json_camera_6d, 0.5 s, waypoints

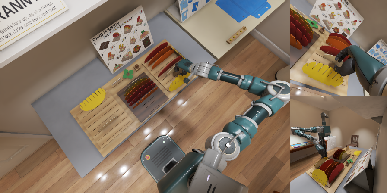R 224 -162 1014, -5 23 97, -62 -77 15, 17, tips 14 31 124, 24 63 126, 7 63 125, -10 40 66, -21 39 59. Base. Camera 1082, 1 -28 -96
{"arm": {"position": [0.224, -0.162, 1.014], "rotation": [-0.780, 0.597, -0.187, -0.624, -0.767, 0.150], "gripper": 0.017, "thumb": [0.014, 0.031, 0.124], "index": [0.024, 0.063, 0.126], "middle": [0.007, 0.063, 0.125], "ring": [-0.010, 0.040, 0.066], "little": [-0.021, 0.039, 0.059]}, "base": [0.000, 0.000, 0.000]}

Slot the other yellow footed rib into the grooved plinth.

{"arm": {"position": [0.228, -0.158, 1.033], "rotation": [-0.780, 0.599, -0.183, -0.624, -0.766, 0.152], "gripper": 0.017, "thumb": [0.014, 0.031, 0.124], "index": [0.024, 0.063, 0.126], "middle": [0.007, 0.063, 0.125], "ring": [-0.010, 0.040, 0.066], "little": [-0.022, 0.039, 0.059]}, "base": [0.000, 0.000, 0.000]}
